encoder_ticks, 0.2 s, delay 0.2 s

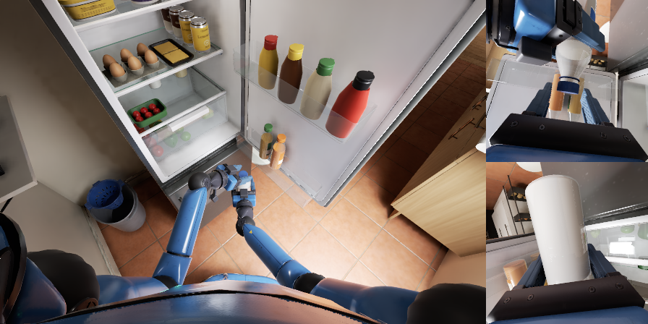R joints -41 6 61 -104 -34 115, 560 40 -15, 97 12 -21, -12 99 0, 72. L joints -8 -2 104 37 -59 -46, 543 36 83, 56 -60 -57, 73 69 0, 56. Torso joints 644. Camera 103 5 801, 57 4 -82, 7 -100 0
1582,2113,2737,865,1658,3354,72,1960,2020,3226,2472,1380,1523,56,644

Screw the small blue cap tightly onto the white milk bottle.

1582,2112,2740,867,1659,3352,62,1904,2024,3256,2303,1363,1718,56,645
